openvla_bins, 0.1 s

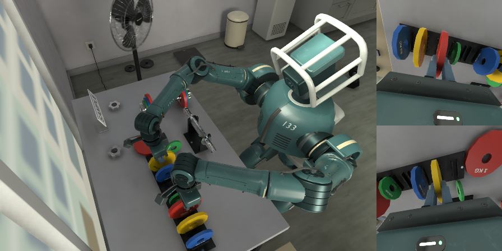R -104 119 941, 11 60 79, -44 -68 59, 12. L -9 244 805, -1 66 76, -44 -68 58, 13. Base. Camera 1732, 1 -66 -75

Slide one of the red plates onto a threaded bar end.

127 129 130 128 128 128 0 128 128 128 128 128 128 0 128 128 128
